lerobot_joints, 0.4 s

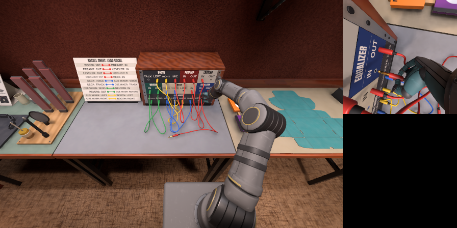R joints 32 51 35 72 -9 41 114, 664 -26 134, 60 68 -43, -10 -47 -88, 2, tips 13 28 91, 16 47 92, 5 38 53. Torso joints 561. Base. Head 0 49. Camera 18 158 711, 66 0 -75, 0 -100 0
{"j1.pos": 32.5, "j2.pos": 51.0, "j3.pos": 35.1, "j4.pos": 71.9, "j5.pos": -9.2, "j6.pos": 41.0, "j7.pos": 114.3, "grip.pos": 3, "thumb_x.pos": 13.4, "thumb_y.pos": 27.7, "thumb_z.pos": 90.9, "index_x.pos": 16.0, "index_y.pos": 47.1, "index_z.pos": 92.2, "middle_x.pos": 5.4, "middle_y.pos": 38.2, "middle_z.pos": 52.9, "t1.pos": 561.0, "forward.pos": 0.0, "left.pos": 0.0, "turn_left.pos": 0.0, "pan.pos": -0.1, "tilt.pos": 48.8}

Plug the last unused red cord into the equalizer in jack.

{"j1.pos": 30.7, "j2.pos": 53.6, "j3.pos": 34.7, "j4.pos": 66.0, "j5.pos": -9.7, "j6.pos": 47.4, "j7.pos": 113.3, "grip.pos": 0, "thumb_x.pos": 15.2, "thumb_y.pos": 34.0, "thumb_z.pos": 88.6, "index_x.pos": 16.8, "index_y.pos": 41.1, "index_z.pos": 89.0, "middle_x.pos": 5.4, "middle_y.pos": 38.2, "middle_z.pos": 52.8, "t1.pos": 560.9, "forward.pos": 0.0, "left.pos": -0.1, "turn_left.pos": 0.0, "pan.pos": -0.1, "tilt.pos": 48.8}
